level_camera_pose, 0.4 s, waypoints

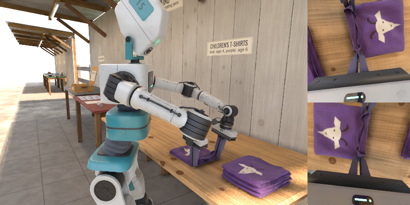R 203 487 994, 4 98 21, 52 16 -84, 8. L 344 488 1080, -20 98 6, -50 -16 85, 6. Base. Camera 506, 0 18 98, 100 0 0
R551622499504598521552516416008 L586622520480598506450484585006 B500500500

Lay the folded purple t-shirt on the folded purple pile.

R550615500505598518552513416004 L585615522481598504449486585004
